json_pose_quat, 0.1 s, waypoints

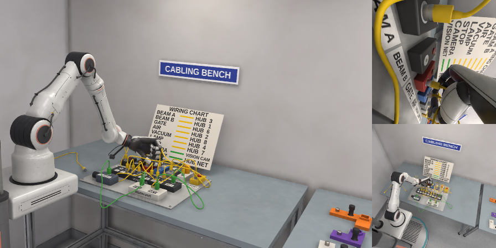R 654 -185 54, -9 -87 -49, 100 -8 -3, 0, tips 21 51 154, 26 80 156, 9 64 89, -15 62 79, -32 59 72. Base. Camera -796 -1127 671, 85 48 -22, 50 -87 6
{"arm": {"position": [0.654, -0.185, 0.054], "rotation": [0.334, 0.630, 0.588, -0.381], "gripper": 0.000, "thumb": [0.021, 0.051, 0.154], "index": [0.026, 0.080, 0.156], "middle": [0.009, 0.064, 0.089], "ring": [-0.015, 0.062, 0.079], "little": [-0.032, 0.059, 0.072]}, "base": [0.000, 0.000, 0.000]}

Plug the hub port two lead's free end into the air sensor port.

{"arm": {"position": [0.649, -0.186, 0.044], "rotation": [0.334, 0.630, 0.588, -0.383], "thumb": [0.028, 0.074, 0.142], "index": [0.031, 0.059, 0.143], "ring": [-0.014, 0.062, 0.078], "little": [-0.031, 0.060, 0.071]}}
